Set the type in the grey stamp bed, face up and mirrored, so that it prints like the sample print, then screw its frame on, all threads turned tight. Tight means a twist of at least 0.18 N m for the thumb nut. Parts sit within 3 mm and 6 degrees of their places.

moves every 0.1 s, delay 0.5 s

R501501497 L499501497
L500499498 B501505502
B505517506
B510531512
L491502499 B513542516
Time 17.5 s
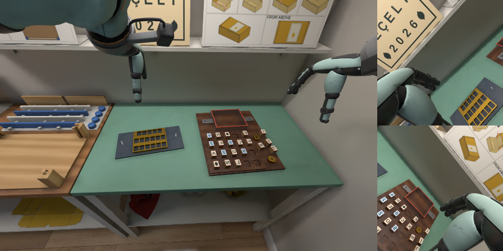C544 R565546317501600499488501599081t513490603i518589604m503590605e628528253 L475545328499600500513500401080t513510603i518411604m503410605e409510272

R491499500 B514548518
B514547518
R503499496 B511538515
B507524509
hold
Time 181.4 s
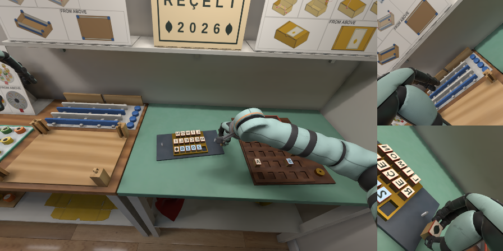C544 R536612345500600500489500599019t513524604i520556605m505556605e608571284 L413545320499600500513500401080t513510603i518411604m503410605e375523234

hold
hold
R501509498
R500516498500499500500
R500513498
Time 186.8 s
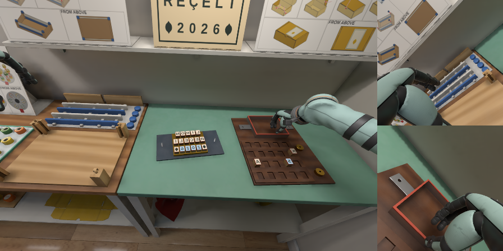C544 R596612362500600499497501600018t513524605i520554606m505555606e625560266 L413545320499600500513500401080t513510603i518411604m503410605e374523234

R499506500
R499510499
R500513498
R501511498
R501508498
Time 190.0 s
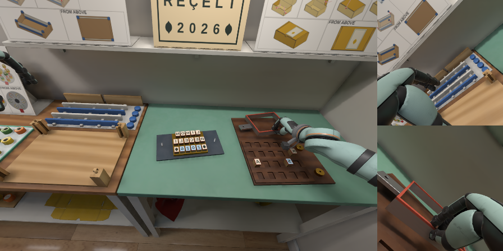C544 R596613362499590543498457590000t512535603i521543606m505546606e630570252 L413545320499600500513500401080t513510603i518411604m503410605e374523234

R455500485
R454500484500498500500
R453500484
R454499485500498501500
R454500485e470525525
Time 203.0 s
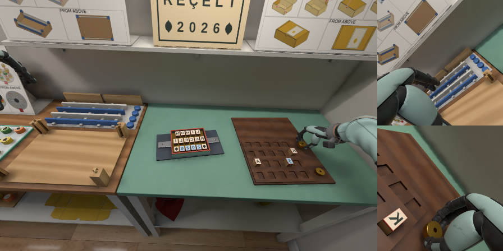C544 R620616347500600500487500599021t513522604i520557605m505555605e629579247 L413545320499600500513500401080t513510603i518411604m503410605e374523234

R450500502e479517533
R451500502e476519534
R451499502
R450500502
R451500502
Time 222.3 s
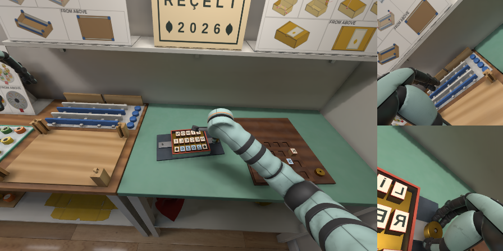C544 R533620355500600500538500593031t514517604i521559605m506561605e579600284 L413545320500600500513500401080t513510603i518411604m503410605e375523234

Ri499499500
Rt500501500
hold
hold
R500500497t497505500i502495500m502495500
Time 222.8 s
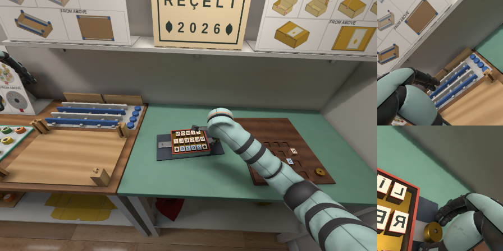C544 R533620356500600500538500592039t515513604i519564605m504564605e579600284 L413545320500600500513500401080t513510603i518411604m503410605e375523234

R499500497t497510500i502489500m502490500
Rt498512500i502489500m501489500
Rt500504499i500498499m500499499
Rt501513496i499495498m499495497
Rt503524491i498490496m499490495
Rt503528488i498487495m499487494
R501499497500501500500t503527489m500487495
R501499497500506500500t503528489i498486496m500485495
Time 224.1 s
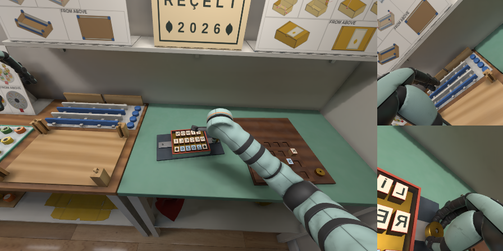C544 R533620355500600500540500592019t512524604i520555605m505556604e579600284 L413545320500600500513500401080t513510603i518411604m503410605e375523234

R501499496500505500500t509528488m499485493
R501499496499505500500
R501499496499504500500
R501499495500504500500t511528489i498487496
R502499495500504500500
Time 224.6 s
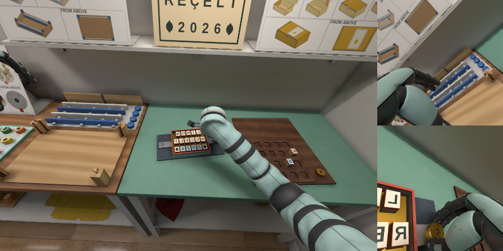C544 R533620355500600500557500582019t508523604i520554605m506557605e571602283 L413545320500600500513500401080t513510603i518411604m503410605e375523234

R502499495500504500500
R502499495500504500500t504526488i497487495m499483492
R501499495500504500500
R501499495500505500500t503525489
R501499495500505500500
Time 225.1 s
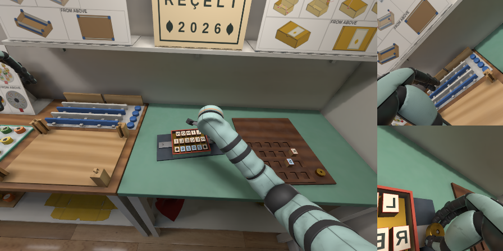C544 R533620355500600500563500577018t514525604i520554605m505557605e567603283 L413545320500600500513500401080t513510603i518411604m503410605e375523233

R502499495500504500500
R502499494499504500500
hold
R501499495
hold
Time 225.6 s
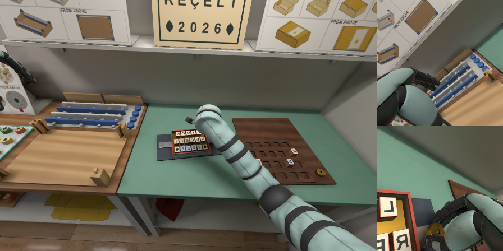C544 R532620355500600500569500572018t514525604i520554605m506557605e564604282 L413545320500600500513500401080t513510603i518411604m503410605e375523233

hold
hold
Rt498492500i501509500m501508500
Rt498485500i500507499m501509500
Ri499507499m501509500
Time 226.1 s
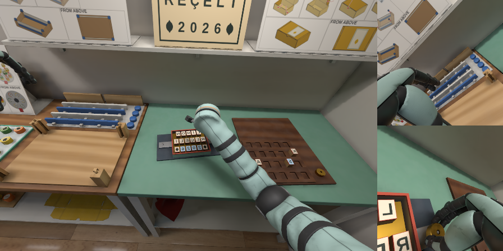C544 R532620355500600500572500569018t513524604i520553605m506557605e562604282 L413545320500600500513500401080t513510603i518411604m503410605e375523233

R500500496500500500500t499490500i499508500m500505500
Rt500499500i499505501m498499500
Rt500504500i499502501
Rt500505501i499499501m498497500
hold
hold
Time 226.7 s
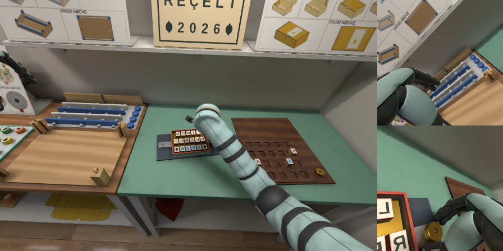C544 R533620355500600500572500569039t511512604i520561604m506566605e561605283 L413545320499600500513500401080t513510603i518411604m503410605e375523234

hold
hold
hold
hold
R500500497
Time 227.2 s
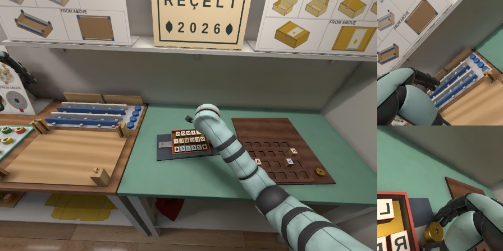C544 R533620355500600500572500569036t511515605i518564605m504564605e561605283 L413545320500600500513500401080t513510603i518411604m503410605e375523234

R500500498
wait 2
Rt502502499
R500500496500498500500t502502500i502499500m502499500
R500500496500489500500t502504500i501498500e519486511
R500500496500480500500t501508499i501496499m501497499e532483512
R501500496500476500500t500499500i500499500m500499500e535482511
R501500497499476501500
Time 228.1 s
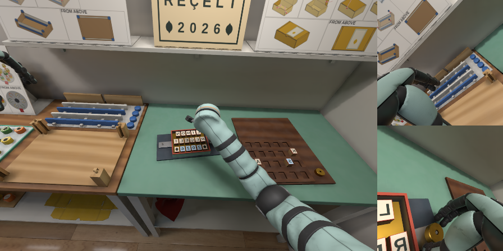C544 R533620356500600500572500569036t511515605i518563605m504563605e561604283 L413545320500600500513500401080t513510603i518411604m503410605e375523234

R501500498499485501500
hold
hold
hold
R500500496500499500500
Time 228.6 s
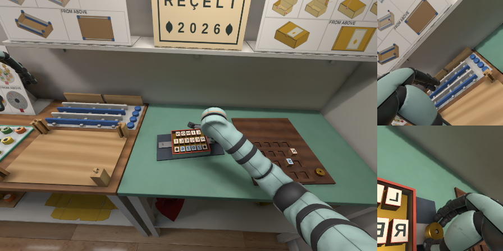C544 R533620355501600501549499587029t513519604i520561605m505561605e573602284 L413545320500600500513500401080t513510603i518411604m503410605e375523234

hold
Rt500505500i500494500m500495500
Rt500511500i500489500m500489500
R501500497t501507499i500497499m500497499
Rt500499500i500499500m500501500
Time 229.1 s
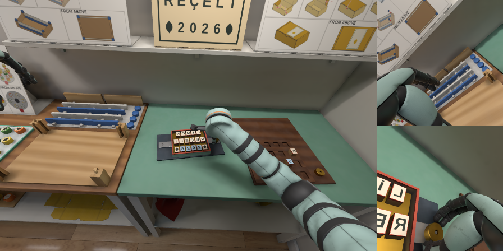C544 R533620355500600500542500591033t512517604i520562605m505562605e578600284 L413545320500600500513500401080t513510603i518411604m503410605e375523234

Rt501512497i499494498m500495498
Rt502523492i499487496m499488496
Rt503530488i498484495m499485494
Ri498485495
R500499497500503500500t503529488i497485495
R500499497500508500500
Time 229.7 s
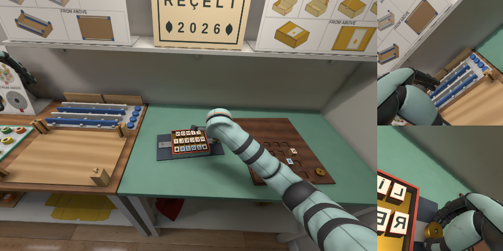C544 R533620355500600500541500591024t513521605i520557605m505558605e578600284 L413545320500600500513500401080t513510603i518411604m503410605e375523234

R500499497500512501500
R500499497500513500500
R501499496500510500500
R501499496500507500500
R501499496499505500500
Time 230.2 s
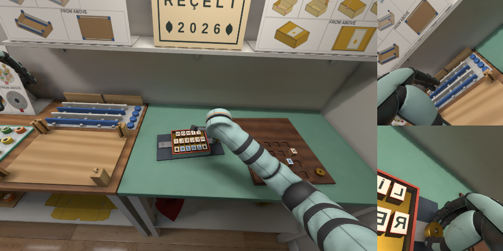C544 R533620355500600500543499590019t513523604i520554605m505555605e578600284 L413545320500600500513500401080t513510603i518411604m503410605e375523234

R501499496499504500500t509528488
R501499496500504500500
R501499496500503500500
R501499496500503500500
R501499496500504500500
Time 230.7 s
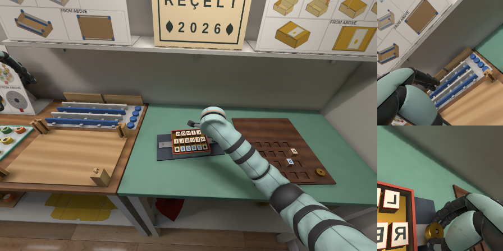C544 R533620355500600500559500581019t509523604i520554605m505556605e570603283 L413545320500600500513500401080t513510603i518411604m503410605e375523234

R501499496500504500500t510527489
R501499495500504500500
R501499495500504500500
R501499496500504500500
R501499496499504500500t512527489
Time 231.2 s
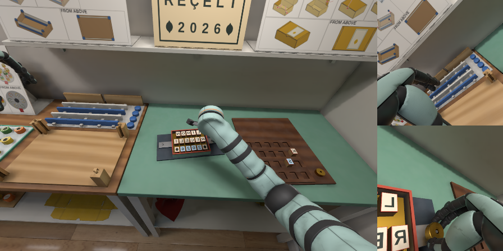C544 R533620355500600500564500577019t509523604i520554605m505556605e567603283 L413545320500600500513500401080t513510603i518411604m503410605e375523234

R501499495499504500500
R500499495500504500500
hold
hold
hold
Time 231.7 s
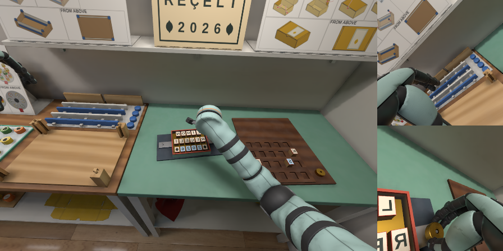C544 R533620355500600500569500572019t508523604i521554605m505556605e564604282 L413545320500600500513500401080t513510603i518411604m503410605e375523233

Rt513527489
hold
hold
Rt504491500i501509500m501509500
Rt495482500i500507499m501509499
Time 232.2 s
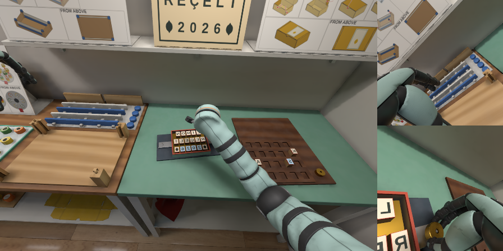C544 R533620355500600500572500569019t509523604i521554605m505556605e562605282 L413545320500600500513500401080t513510603i518411604m503410605e375523233

Rt492482500i500507499m501508499
Rt496488500i500508500m500505500
Rt501501500i499504501m499500501
Rt503506501i498501501m498498501
Rt503507500
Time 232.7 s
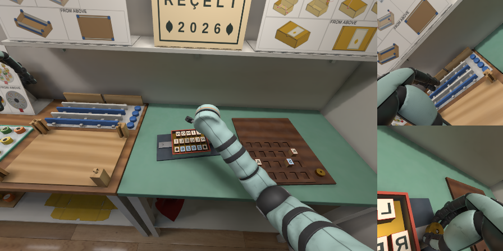C544 R533620355500600500572500569024t517522604i521557605m505560605e562605282 L413545320500600500513500401080t513510603i518411604m503410605e375523233

Rt502504500i498499500
Ri499499500
Rt501501500
R500500497
hold
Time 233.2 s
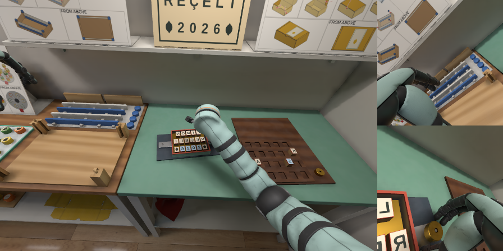C544 R533620355500600500573500569041t514511604i520565605m505565605e561605282 L413545320500600500513500401080t513510603i518411604m503410605e375523234

Rt497499500i502501500m501501500
R499496496
R499492496m501501500
R499488496
R500485495500499500500e500487512
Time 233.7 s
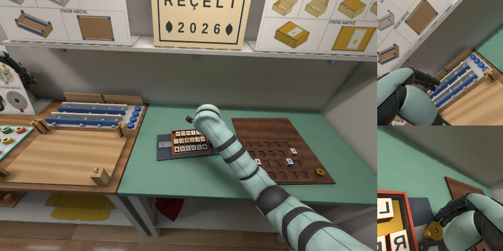C544 R533620355500600500573500569036t516515604i518563605m504564605e562605283 L413545320500600500513500401080t513510603i518411604m503410605e375523234

R508486492500496500500
R520490488500492500500
R533496484499489500500
R542499481499488500500e554496494
R546500479500487500500e563491491
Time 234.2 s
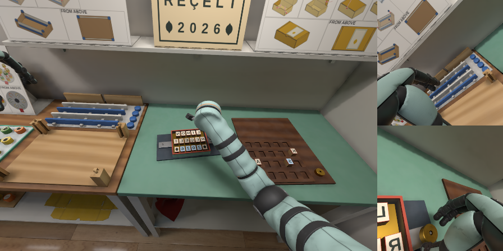C544 R533616355500600500573500569038t513514604i520564605m505565605e560605283 L413545320500600500513500401080t513510603i518411604m503410605e375523234

R548501479499487500500e564487487
R549501480499487500500e560484482
R548501481499487500500
R548501480499487500500
R549501480499487501500
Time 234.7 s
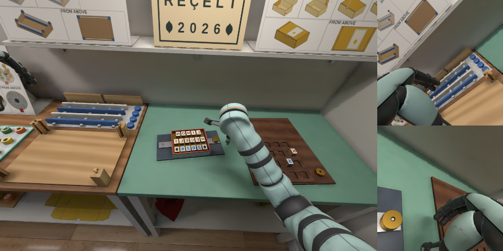C544 R551613348500600501557499582038t513514604i520564605m505565605e581607276 L413545320500600500513500401080t513510603i518411604m503410605e375523234

R548501480500487501500
R548501480500487500500
R547501481500487500500
R547501480500487500500e513495473
R548502480500487500500e507498476
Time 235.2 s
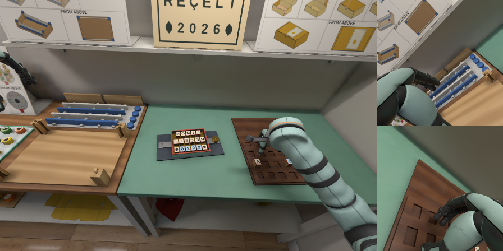C544 R575614339500600500537500593038t513514604i520564605m505565605e607601262 L413545320500600500513500401080t513510603i518411604m503410605e375523234

R547502480500486500500e505497481
R545502481500486500500e503496487
R541503482500487500500e502498494
R532504485500489500500e501499502
R523505489500492499500e500500508
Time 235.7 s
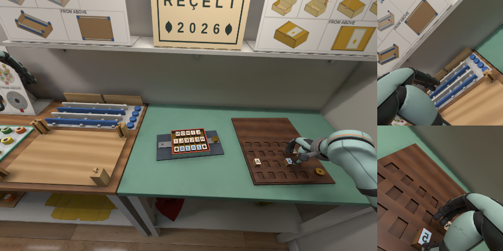C544 R601614328500600500513500599038t513514604i520564605m505565605e624594238 L413545320500600500513500401080t513510603i518411604m503410605e375523234

R512503494500496499500e499500513
hold
hold
hold
Re506490514
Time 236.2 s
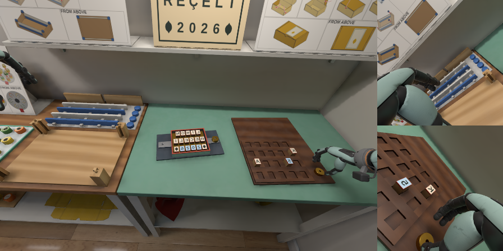C544 R622615320499600501489499599038t513514604i520564605m505565605e626592224 L413545320499600500513500401080t513510603i518411604m503410605e374523235

Re515473509
Re519460508
Re518455510
R500501497e515455514
R500501497500499501500e512454517
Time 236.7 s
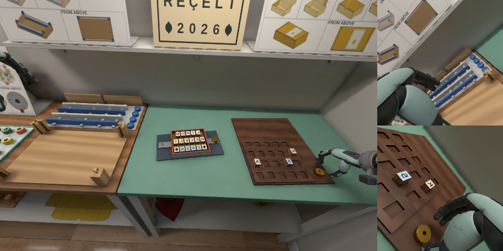C544 R624615320500600501487499599038t513514604i520564605m505565605e626593223 L413545321499600500513500401080t513510603i518411604m503410605e375523235

R499501497e508461518
hold
hold
R498500497
hold
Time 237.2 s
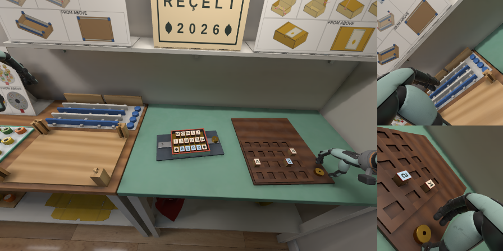C544 R624616320500600500487500599038t513514604i520564605m505565605e635572220 L413545321499600500513500401080t513510603i518411604m503410605e374523235

hold
R497506498
R496514498499500500500
R497515498
R498512497
R499508497
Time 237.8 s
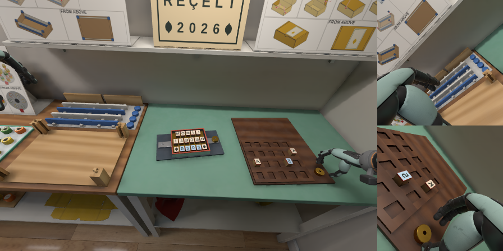C544 R624615319500600500487500599038t513514604i520564605m505565605e636562220 L413545320499600500513500401080t513510603i518411604m503410605e374523235

hold
R499501497
hold
hold
hold
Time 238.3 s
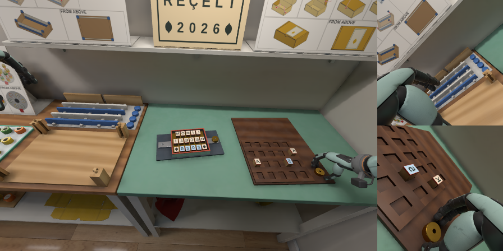C544 R623621319500600499487501599038t513514604i520564605m505565605e636564221 L413545320499600500513500401080t513510603i518411604m503410605e374523234

hold
R498500496
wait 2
Rt500501500i500499500m500499500
Rt500505500i500495500m500495500
hold
Rt500505500i500495500m500495500
Rt500504500i500495500m500495500
Rt500504500i500495500m500495500
Rt500504500i500494500m500495500
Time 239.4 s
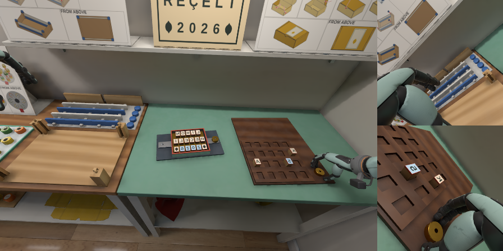C544 R623622319500600499487501599038t513514604i520564605m505565605e636564221 L413545320499600500513500401080t513510603i518411604m503410605e374523235

Rt500501500i500499500m501500500
Rt500507499i499497499m500498499
Rt501512497i499495498m500496498
Rt501514496i499494498m500494498
hold
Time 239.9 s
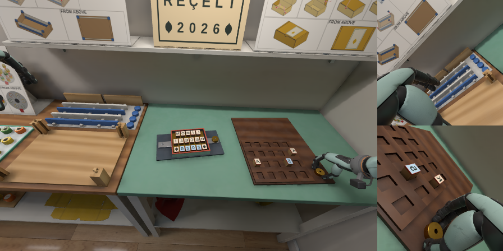C544 R623622319500600499487501599024t513520605i520557606m505557605e636564221 L413545320499600500513500401080t513510603i518411604m503410605e374523235

Rt501510498
hold
R499499497
R499492497
R499483497
R496478497
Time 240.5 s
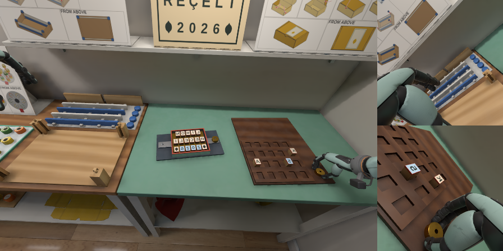C544 R623622319500600499487501599021t513522604i520555605m506556605e636564221 L413545320499600500513500401080t513510603i518411604m503410605e374523235

R492477499
R479484501
R464493503t500512497m499494498
R454498505t500514496i499495499m499493498e499488538 Le504503517
R450500506i499494499e497490542
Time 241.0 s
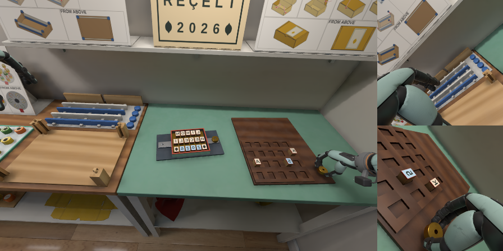C544 R623617319500600499487501599022t513521605i520555605m506556605e636562220 L413545320499600500513500401080t513510603i518411604m503410605e374523234

R449499505t501514496e495494546
R452499505500501500500m500492497e493502547
R453499506e490512549
R450499507501500501500e486527550
R448500508501499501500
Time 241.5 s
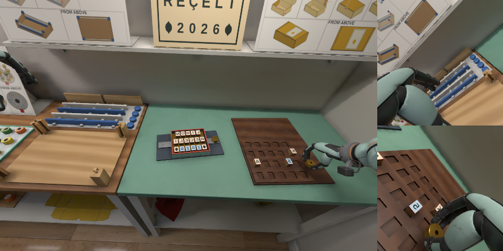C544 R606611323500600499487501599020t513522604i520554605m505556605e637558226 L413545321499600500513500401080t513510603i518411604m503410605e374524235

R448499509
R448498509
R448499509
R449499509
R449499508
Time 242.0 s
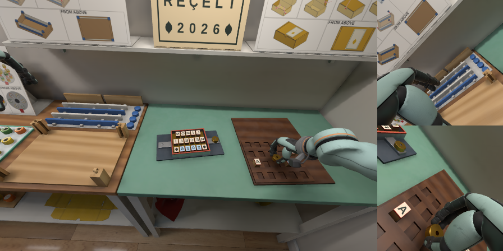C544 R579612328501600499488501599019t514523604i520553605m505556605e634558245 L413545320499600500513500401080t513510603i518411604m503410605e375523235

R449499508t499513497
R449499508
R449499508
R449499508
R450499508
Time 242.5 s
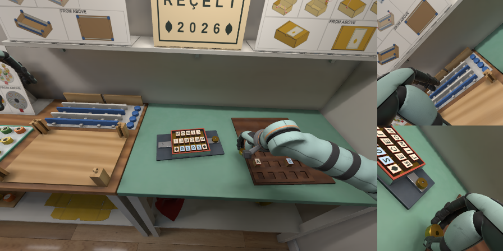C544 R550611334500600499487501599019t514523604i520553605m505556605e621575268 L413545320499600500513500401080t513510603i518411604m503410605e375523234

R450499507
R450500507
R450500507
R450500508
R451500507
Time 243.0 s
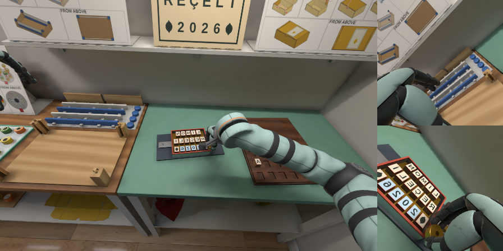C544 R522611339501600499487501599019t513523605i520553605m505556605e597583287 L413545320499600500513500401080t513510603i518411604m503410605e375523234

R455500506
R460501506
R473507504
R487513501
R498512499
